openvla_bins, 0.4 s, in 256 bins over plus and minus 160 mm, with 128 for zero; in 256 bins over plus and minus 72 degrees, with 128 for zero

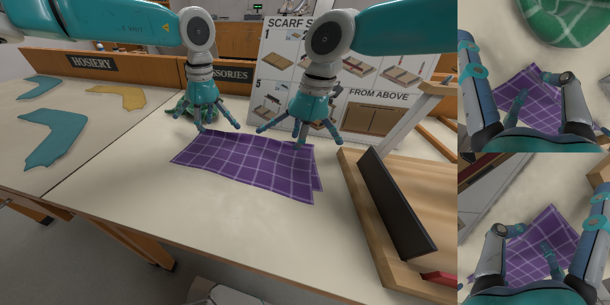R 173 -33 394, 1 73 69, -26 67 -70, 33, tips 0 -23 123, 96 0 108, 0 23 123, -97 0 108. L -66 -81 442, 0 74 68, 27 -65 71, 29, tips 0 21 123, 96 0 109, 0 -21 123, -93 0 111. Base. Head 16 43. Camera 277, 0 -73 -68

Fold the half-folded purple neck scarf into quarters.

121 132 96 128 157 155 72 128 128 128 129 128 127 128 128 128 128 128 128 103 139 87 128 135 135 61 128 128 128 128 128 128 128 128 128 128 128 127 128 128 128 128 128
